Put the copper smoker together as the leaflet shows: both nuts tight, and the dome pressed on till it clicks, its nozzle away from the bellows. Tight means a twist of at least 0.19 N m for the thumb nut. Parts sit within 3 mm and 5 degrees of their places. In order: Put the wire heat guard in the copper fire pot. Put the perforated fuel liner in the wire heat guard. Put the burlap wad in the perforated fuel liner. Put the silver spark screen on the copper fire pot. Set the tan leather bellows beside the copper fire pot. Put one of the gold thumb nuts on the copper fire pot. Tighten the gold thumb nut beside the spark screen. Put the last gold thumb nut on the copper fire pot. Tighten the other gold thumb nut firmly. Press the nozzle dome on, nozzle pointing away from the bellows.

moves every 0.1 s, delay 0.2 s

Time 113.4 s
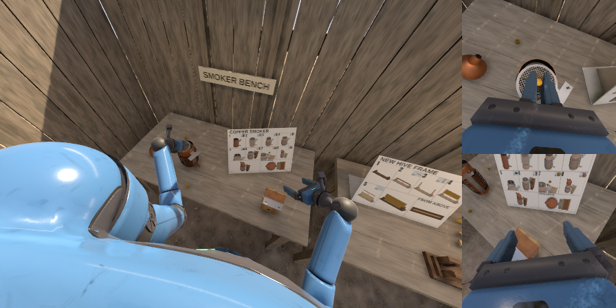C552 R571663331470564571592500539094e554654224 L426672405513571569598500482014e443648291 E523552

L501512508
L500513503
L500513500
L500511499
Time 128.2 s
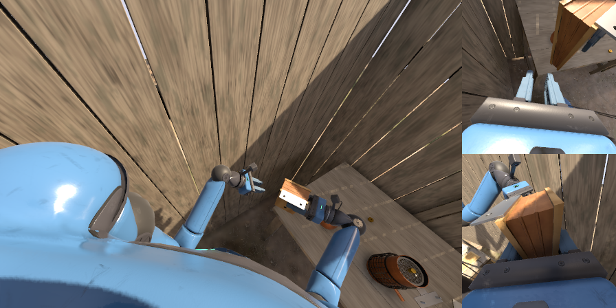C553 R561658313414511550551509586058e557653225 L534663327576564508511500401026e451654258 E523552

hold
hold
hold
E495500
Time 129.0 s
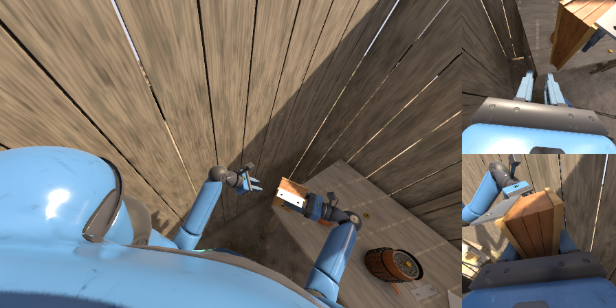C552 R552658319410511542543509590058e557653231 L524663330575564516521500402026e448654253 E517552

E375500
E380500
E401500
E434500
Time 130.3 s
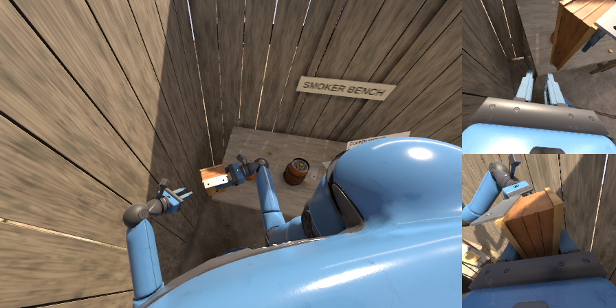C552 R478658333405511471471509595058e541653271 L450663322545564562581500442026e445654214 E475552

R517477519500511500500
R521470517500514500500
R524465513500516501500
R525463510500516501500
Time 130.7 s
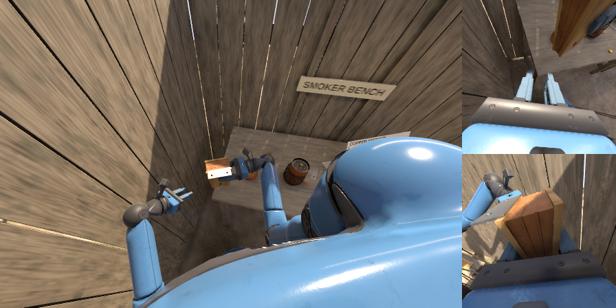C553 R485649341402512485486510599058e542653270 L450663321545565562581500442026e445654213 E475552

R525463508500515501500
R525463508500514501500
R526465508500513501500
R528466508500512500500
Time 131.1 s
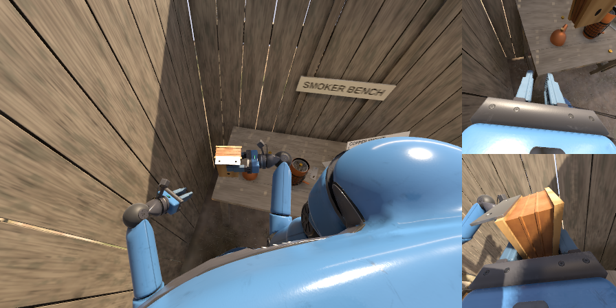C552 R497633345401511508509509599058e542654266 L450663322545564562581500442026e445654214 E475552

R530467507500512500500
R532468507501511501500
R533470506501510501500
R534472506500509500500
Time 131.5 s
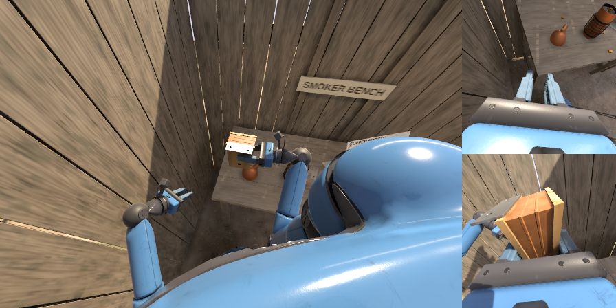C552 R512617349405511528529509595058e543654268 L450663321545564562581500442026e445654214 E475552

R536474506500509500500
R538477506500509500500
R540480506500509501500
R542484506500509501500
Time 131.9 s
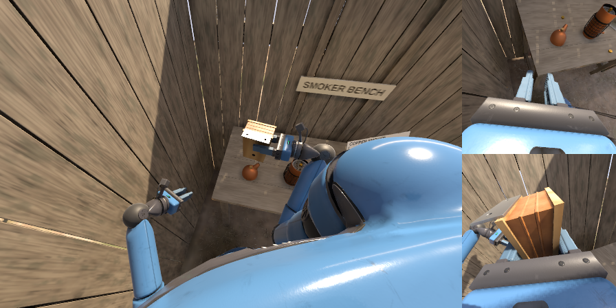C552 R526607351409511540541509591058e548653275 L450663321545564562581500442026e445654214 E475552

R545488505500510500500
R547493505500511500500
R549498505501512500500
R551505505501515500500
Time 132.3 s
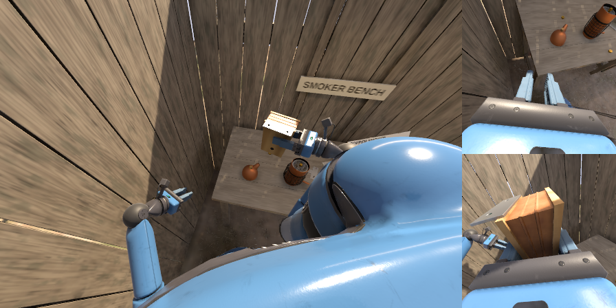C552 R546602353416511553554510584058e556651279 L450663321545564562581500442026e445654214 E475552

R552511504500517500500
R554518503500519500500
R555525503500521500500
R554532501500523500500
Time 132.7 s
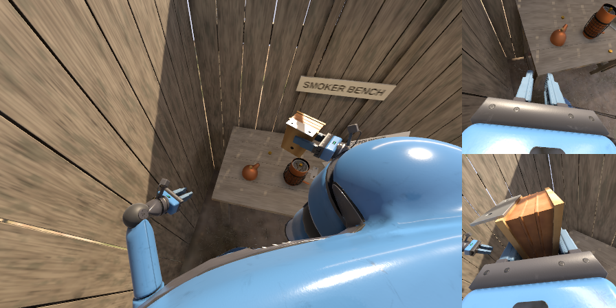C552 R569607354432510572573509568058e558651276 L450663321545565562581500442026e445654214 E475552

R553538500500524500500
R550543498500524500500
R548546497500524500500
R545549495499524500500
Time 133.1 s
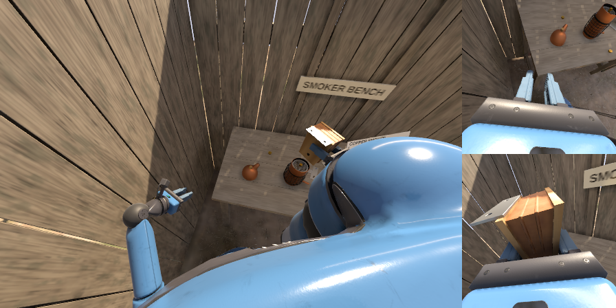C552 R592622354461510592592509538058e551653269 L450663322545565562581500442026e445654214 E475552

R542551494499524500500
R539553492500523500500
R536554490500522500500
R534556489499521500500
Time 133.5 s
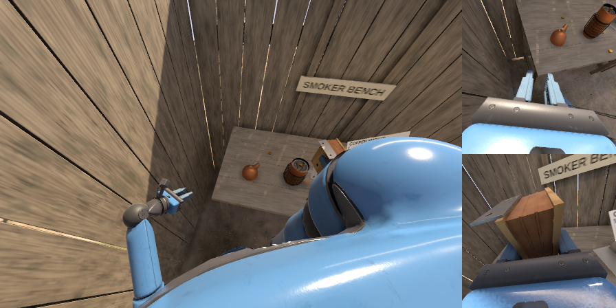C552 R611644351495510599599510504058e541654264 L450663321545565562581500442026e445654214 E475552

R532557488499521499500
R529558489499520499500
R525559491499520500500
R518558498500519500500
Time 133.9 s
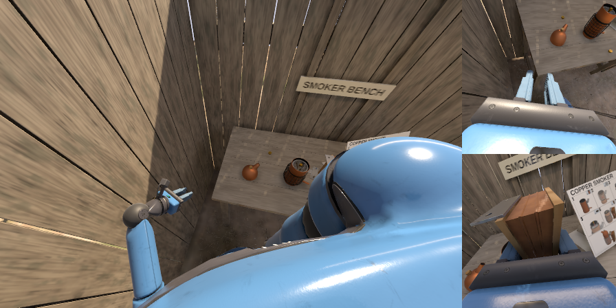C552 R626668346526510596596509474058e536654262 L450663321545565562581500442026e445654214 E475552

R510556506500516500500
R499547515499512500500
R489536521498508501500
R486522519
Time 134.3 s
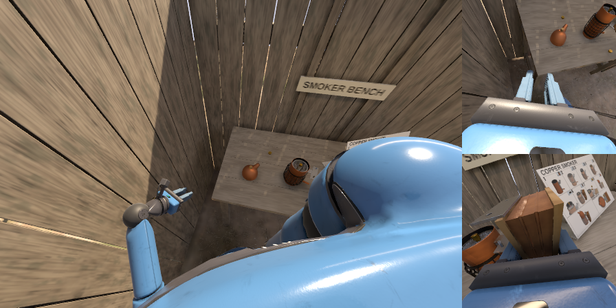C552 R631690349548509587587510451058e538654262 L450663321545565562581500442026e445654214 E475552

R489511514
R494505507
hold
R499500500
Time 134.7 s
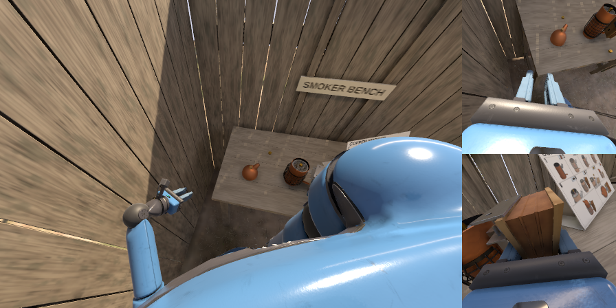C552 R627697355551511586585510448058e540654262 L450663321545565562581500442026e445654213 E475552

hold
hold
R498500502500500499500
R497502504
R499504503500500499500
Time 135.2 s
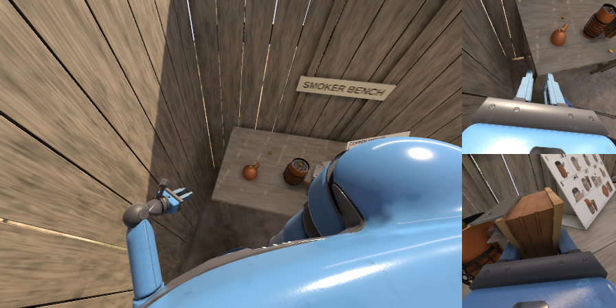C552 R626697356551511586585509448058e540654263 L450663321545565562581500442026e445654214 E475552

R500504501
R500504500
R500504500
R500504499
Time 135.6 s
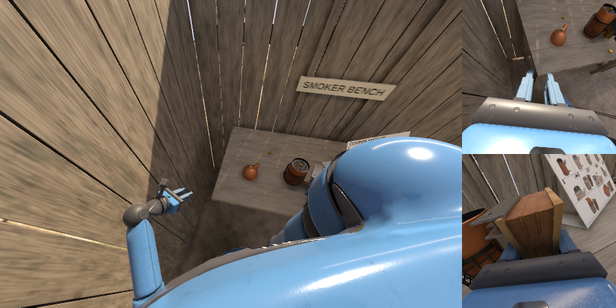C552 R626699356551510586585508448058e541654263 L450663321545565562581500442026e445654214 E475552

R500504499
R500503500
R499502500
hold
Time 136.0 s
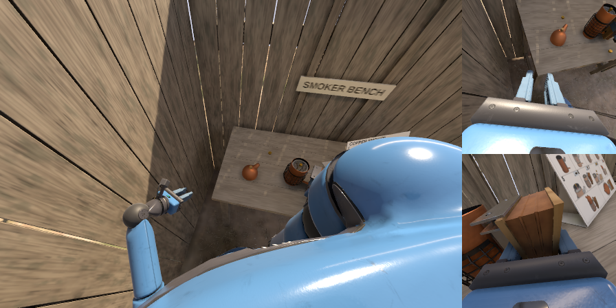C552 R626701356551510586585508448058e542654264 L450663321545565562581500442026e445654214 E475552

hold
hold
R500503500
R500506500500500500516
R500505500
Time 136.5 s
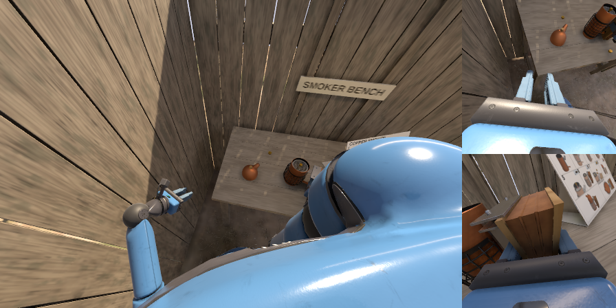C552 R626702356551510586585508449058e542654264 L450663322545565562581500442026e445654214 E475552

hold
hold
hold
hold
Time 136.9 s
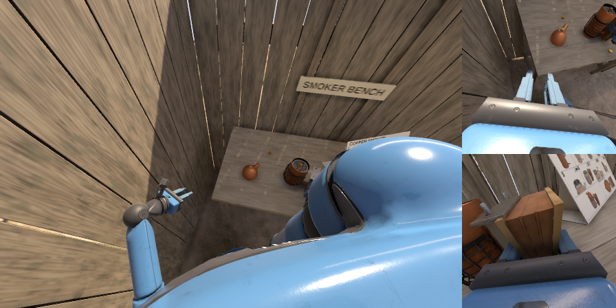C552 R626703356551510586585509449066e543654265 L450663321545565562581500442026e445654214 E475552

hold
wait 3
R501500500
hold
R500500500
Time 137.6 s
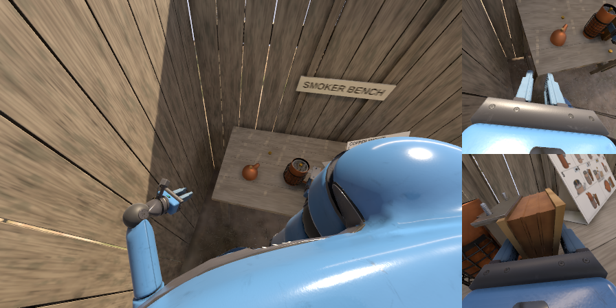C552 R626703356551510586585508448074e543654265 L450663322545564562581500442026e445654214 E475552

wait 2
R497498495
R493496489
R490493484
R488492481
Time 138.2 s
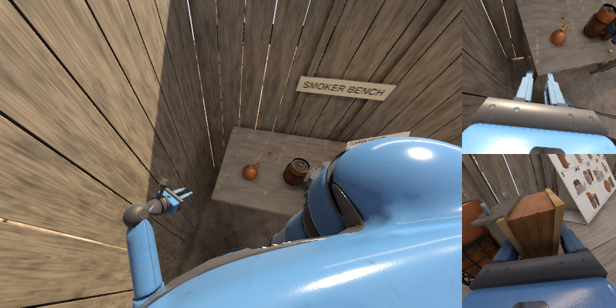C552 R625703355551511586585508449074e541654263 L450663321545565562581500442026e445654214 E475552

R487492480
R488492481500500500470
R492495488
R497498496
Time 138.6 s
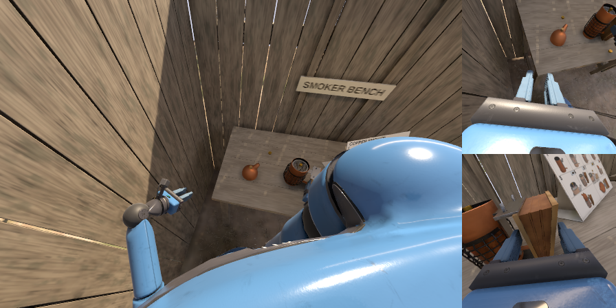C552 R620700347551511586585508448074e532653258 L450663322545564562581500442026e445654214 E475552

hold
hold
hold
hold
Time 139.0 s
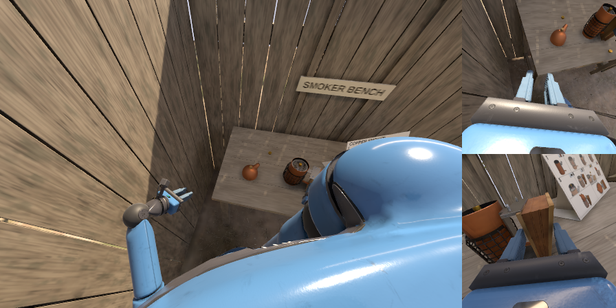C552 R618699344550511586585508449056e530653257 L450663322545564562581500442026e445654214 E475552

hold
hold
R501499500500500500527
hold
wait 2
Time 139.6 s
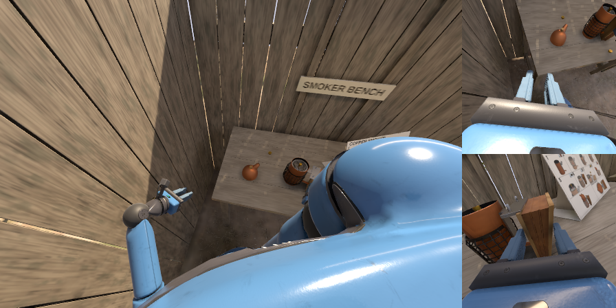C552 R619699344550511586585508449056e530653257 L450663322545564562581500442026e445654214 E475552

hold
hold
R499500500499499500500
R499501500498496501500
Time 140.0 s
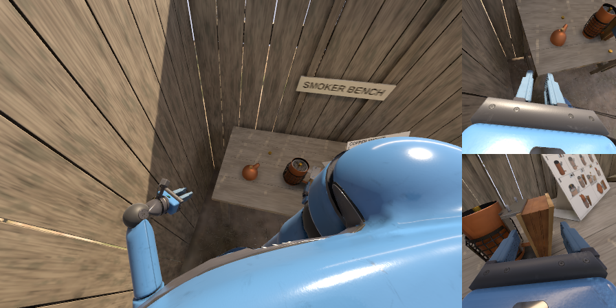C552 R619699344550511586585508449083e530653257 L450663322545564562581500442026e445654214 E475552

R499502499495492502500
R499501499492490503500
R499501498488489504500
R498501497486490505500
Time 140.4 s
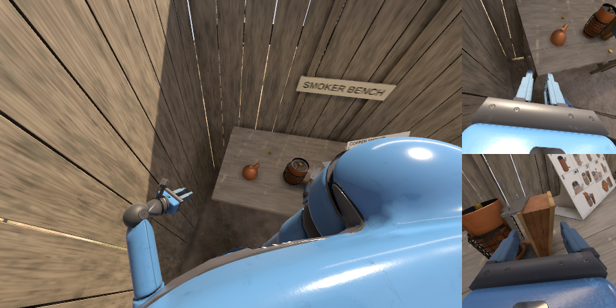C552 R618699344541518589590507457083e531653258 L450663322545564562581500442026e445654214 E475552

R497501495484491506500
R497501495482492507500
R497500494480493507500
R496499494480493507500
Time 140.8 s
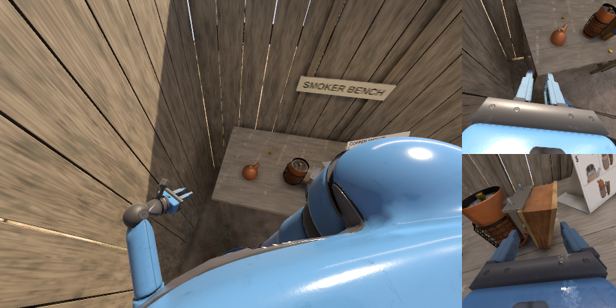C552 R617700343526542587595507469083e532653260 L450663322545564562581500442026e445654214 E475552

R497498494482495506500
R497499495484496505500
R498496495489497504500
R499490495
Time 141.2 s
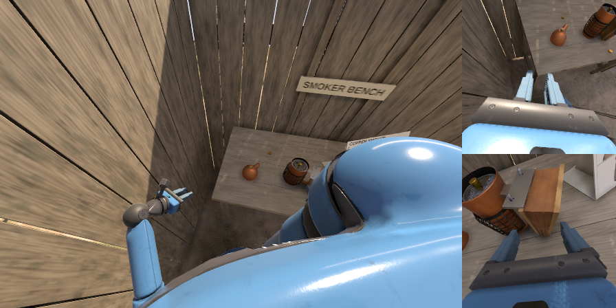C552 R616699340515564575596508474083e536653261 L450663322545564562581500442026e445654214 E475552

R497481494499498499500
R494469492499496496500
R489458493497491491500
R482452498494483485500
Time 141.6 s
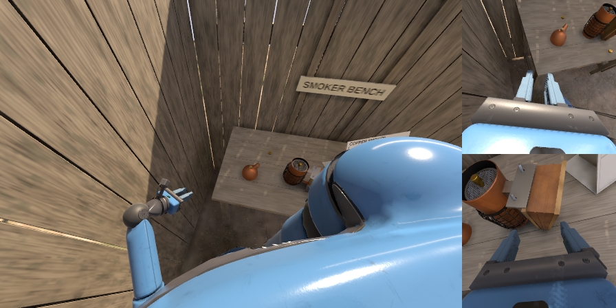C552 R614693337512570571597507477083e535653261 L450663321545565562581500442026e445654214 E475552

R476456504492477481460
R474464511492473479500
R474473516492471478500
R474480519492470478500
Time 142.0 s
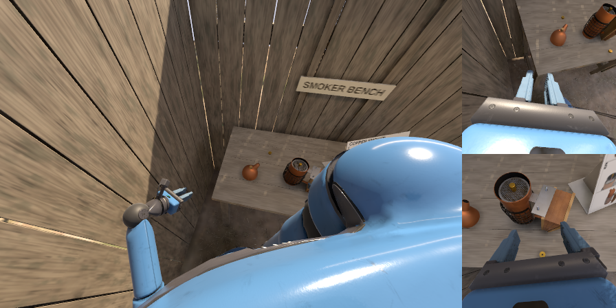C552 R606674337511574567598482504083e534653260 L450663322545564562581500442026e445654214 E475552

R474485519492470479500
R475488520493470479500
R476491520493470480500
R477493520492469480500
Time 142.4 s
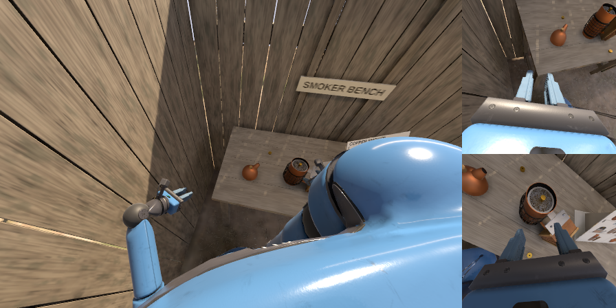C552 R595665345508579561575455549045e538654261 L450663322545565562581500442026e445654214 E475552

R478496520492469481500
R478499521492469482500
R479501521492468482500
R480502520493467483500
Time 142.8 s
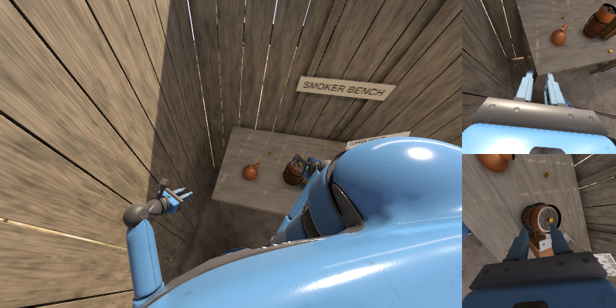C552 R583663356505585553522448582043e543654267 L450663322545564562581500442026e445654214 E475552

R481503520493467484500
R481505520492467484500
R481506520492467485500
R481507520493466486500
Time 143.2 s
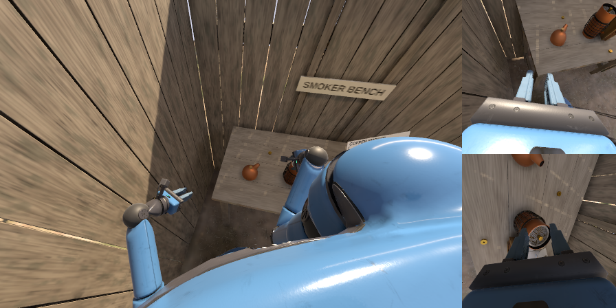C552 R575665365503590544465459585043e546653276 L450663322545564562581500442026e445654214 E475552

R482508520493466486500
R483508520492466487500
R483509520492465488500
R483510520493465489500
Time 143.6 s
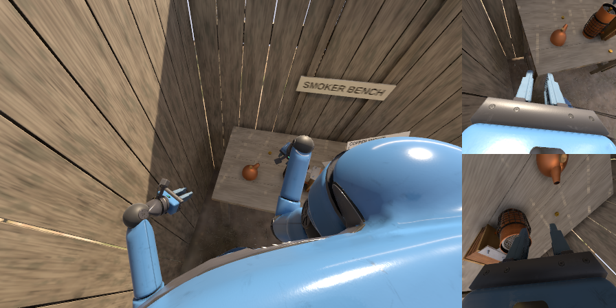C552 R568668373502593536425478562043e547651286 L450663321545565562581500442026e445654214 E475552

R483510520493465490500
R484511520492464491500
R484512520492464492500
R483512519493464493500
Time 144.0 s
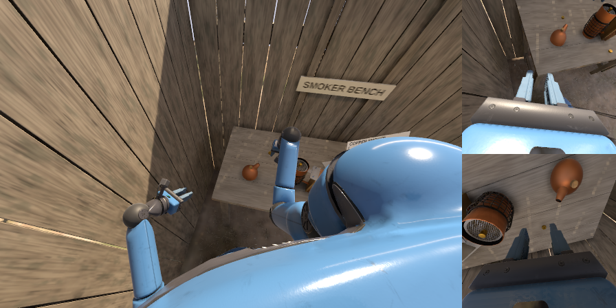C552 R560672382501597525401497516043e547647296 L450663322545565562581500442026e445654214 E475552

R484512518493464494500
R484513517493463495500
R484515515493463496500
R484516512493463497500
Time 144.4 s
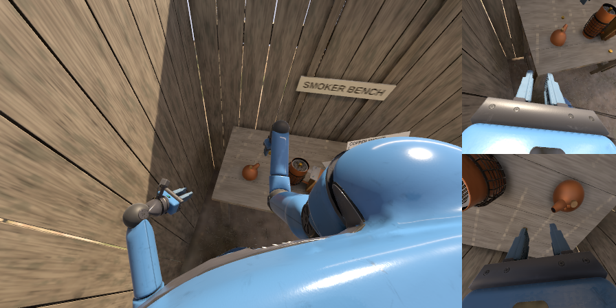C552 R553678390501599514408506461043e545643307 L450663321545565562581500442026e445654214 E475552

R486517506493465498500
R488519497494469499500
R492518491496478499500
R496512488498489500500
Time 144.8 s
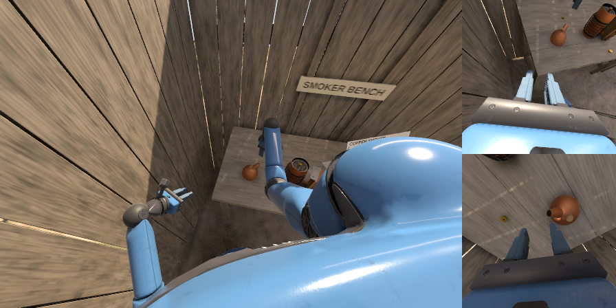C552 R547686394500600503443502418043e543639313 L450663321545565562581500442026e445654213 E475552

R499506490500496500500
R500502495
hold
hold
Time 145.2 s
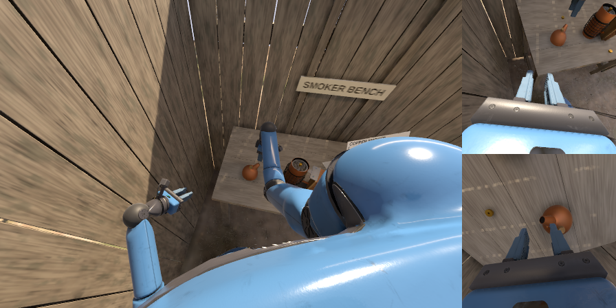C552 R545691390500600500457500410043e543641311 L450663322545564562581500442026e445654214 E475552

B500499500
B504493500
B511481500
B518468500
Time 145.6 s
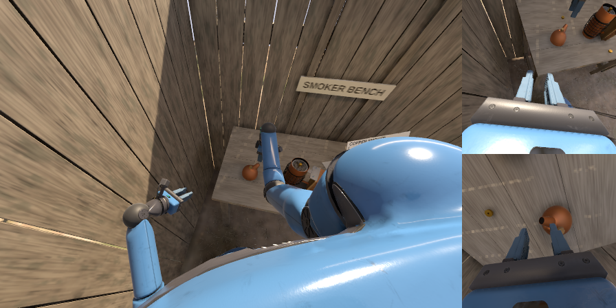C552 R545690390501600500456501410043e543641311 L450663322545564562581500442026e446654214 E475552

B523458499
B526452499
B527450499
B526453500
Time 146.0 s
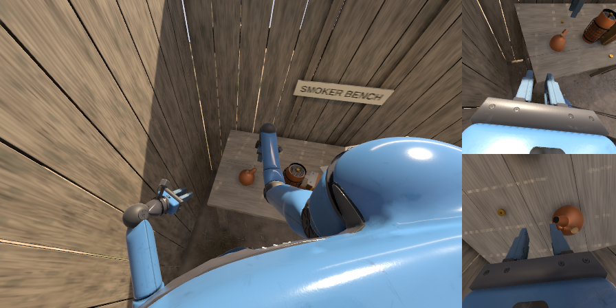C552 R545690391501600501456501410043e545641314 L450662322545564562581500442026e448654217 E475552

B522460500
B517470500
B510482500
hold
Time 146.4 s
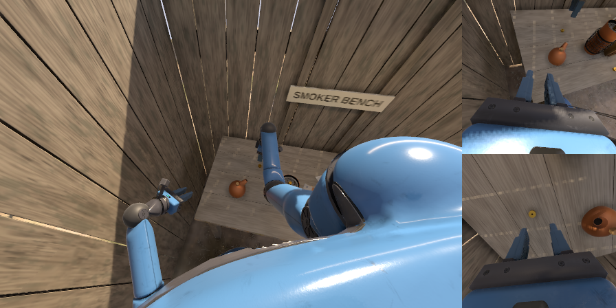C553 R544692389500600500456500410043e542641310 L449663321544565562581500442026e444653213 E475552

hold
hold
hold
hold
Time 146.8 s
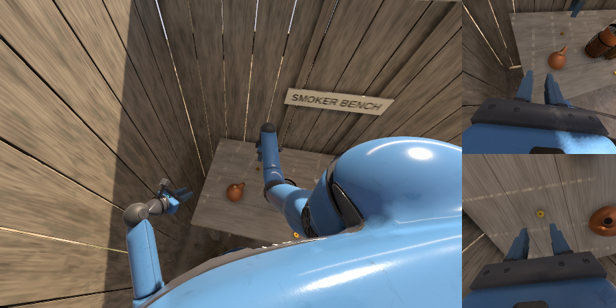C552 R545691390500600500456500410043e543641310 L450663322545565562581500442026e445654214 E475552

hold
hold
hold
hold
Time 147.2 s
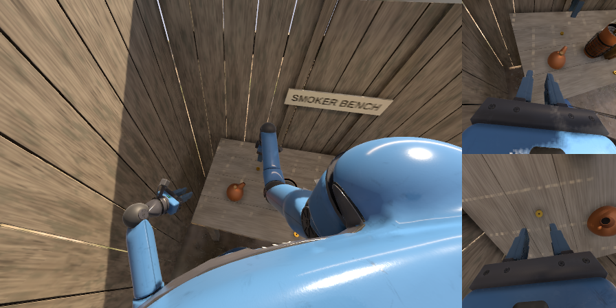C553 R545691390500600500456500410043e542641310 L450663321545565562581500442026e445654213 E475552

hold
R500505499500496500500
R500513500500491500500
R500523500500484500500
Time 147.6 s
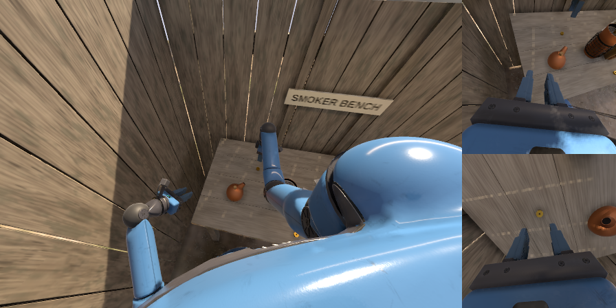C552 R545691390501600500457501410043e543641311 L450663322545564562581500442026e445654214 E475552

R499532500500478500500
R498536499500475500500
R498534499500475500500
R499525499500481500500
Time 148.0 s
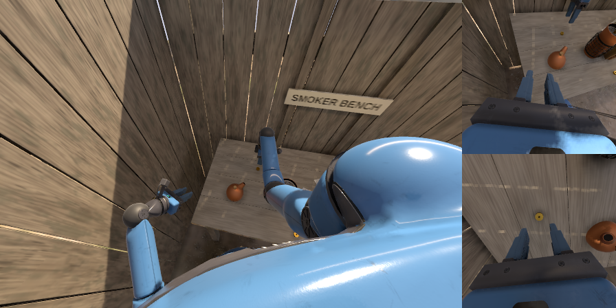C553 R544703390500600500483500401043e542641310 L450663321545565562581500442026e445654213 E475552

R500515499500489501500
R500507499501495501500
R500502500
hold
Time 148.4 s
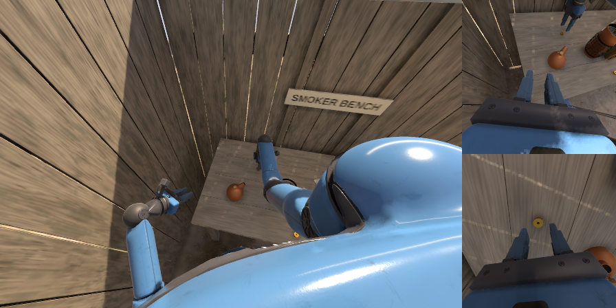C552 R544713390500600500508500400043e543641311 L450663321545564562581500442026e445654214 E475552

hold
R500505500500502499500
R501511500499504499500
R501516501499504500500
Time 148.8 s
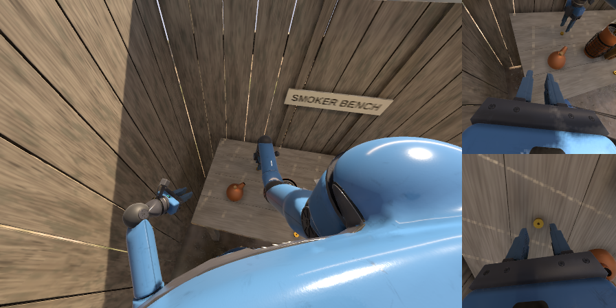C552 R544714390500600500507500400043e542641311 L450663322545564562581500442026e445654214 E475552

R501519501500503500500
R501517500
R500513500
R500507500
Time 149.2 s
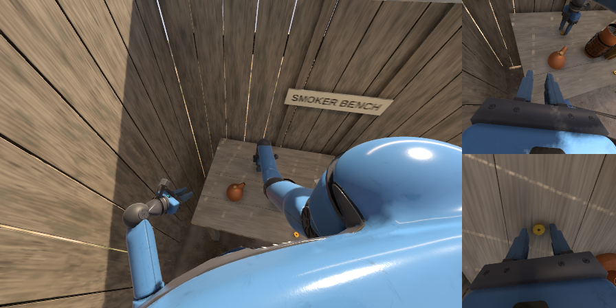C552 R544721390500600499503499400043e542639314 L450663321545565562581500442026e445654213 E475552

hold
hold
R500499500500501500460
R500499500500501500460
R500500500500500500460
